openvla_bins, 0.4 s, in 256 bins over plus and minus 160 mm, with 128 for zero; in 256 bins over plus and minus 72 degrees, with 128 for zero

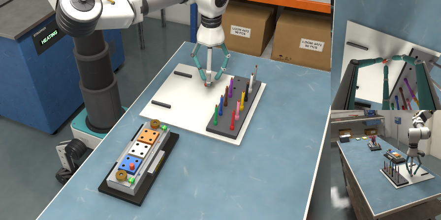R 143 -102 1174, 5 74 67, 79 38 -48, 29, tips 0 -17 199, 25 14 199, -15 9 199. Base. Camera 754, -5 -74 -67

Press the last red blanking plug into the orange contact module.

128 134 134 128 128 128 42 128 128 128 128 128 128 128 128 128 128 128 128
